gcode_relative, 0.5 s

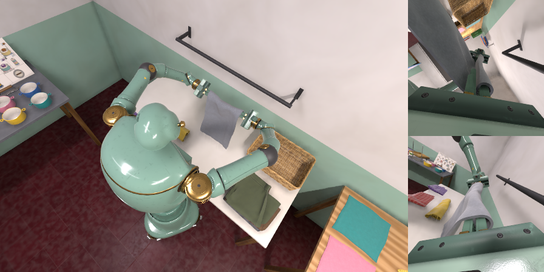R 563 -82 372, 0 100 -8, 75 6 66, 3. L 562 78 368, 1 -100 -9, 76 -5 65, 3. Base. Camera -143 -361 1288, 42 29 -86, 64 -77 6

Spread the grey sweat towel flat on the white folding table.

T1 G91 G1 X-12.9 Y0.0 Z-39.6 A-0.7 B2.5 C-0.2 S1.4
T2 G91 G1 X-13.9 Y0.7 Z-39.9 A0.5 B2.5 C0.3 S0.0
